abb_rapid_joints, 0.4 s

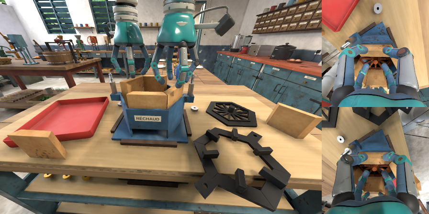R joints 94 24 -77 84 95 -86 -29, 441 2 187, 0 0 -100, -31 95 0, 49, tips 0 -32 123, 31 0 123, 0 31 123, -31 0 123. L joints 83 38 -69 81 -91 93 77, 514 136 185, -1 1 -100, 96 30 0, 48, tips 0 31 123, 31 0 123, 0 -31 123, -31 0 123. Torso joints 504. Base. Head 6 32. Camera 166 9 270, 85 8 -52, 10 -100 0
T_ROB_R: MoveAbsJ [93.7,23.5,-77.3,84.2,95.0,-86.5,-29.4], vmax, fine, tool0;
T_ROB_R: g_MoveTo 48.9;
T_ROB_R: Set_thumb [0.0,-31.5,122.9];
T_ROB_R: Set_index [31.0,0.0,123.3];
T_ROB_R: Set_middle [0.0,30.8,123.2];
T_ROB_R: Set_ring [-30.7,0.0,123.1];
T_ROB_L: MoveAbsJ [83.3,38.1,-69.0,81.5,-90.9,92.9,76.7], vmax, fine, tool0;
T_ROB_L: g_MoveTo 48.4;
T_ROB_L: Set_thumb [0.0,30.8,122.9];
T_ROB_L: Set_index [31.0,0.0,122.9];
T_ROB_L: Set_middle [0.0,-31.0,123.0];
T_ROB_L: Set_ring [-30.7,0.0,123.1];
Set_torso [504.4];
Set_base [0.0,0.0,0.0];
Set_head [5.7,31.6];

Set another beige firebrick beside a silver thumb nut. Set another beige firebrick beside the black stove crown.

T_ROB_R: MoveAbsJ [92.7,23.0,-77.9,83.5,94.1,-85.7,-29.4], vmax, fine, tool0;
T_ROB_R: g_MoveTo 41.0;
T_ROB_R: Set_thumb [0.0,-26.5,121.9];
T_ROB_R: Set_index [22.0,0.0,121.3];
T_ROB_R: Set_middle [0.0,21.8,121.2];
T_ROB_R: Set_ring [-22.7,0.0,121.1];
T_ROB_L: MoveAbsJ [82.3,37.8,-69.5,81.4,-91.6,91.9,76.2], vmax, fine, tool0;
T_ROB_L: g_MoveTo 41.6;
T_ROB_L: Set_thumb [0.0,25.8,121.9];
T_ROB_L: Set_index [23.0,0.0,120.9];
T_ROB_L: Set_middle [0.0,-23.0,121.0];
T_ROB_L: Set_ring [-22.7,0.0,121.1];
Set_base [-0.2,0.0,0.0];
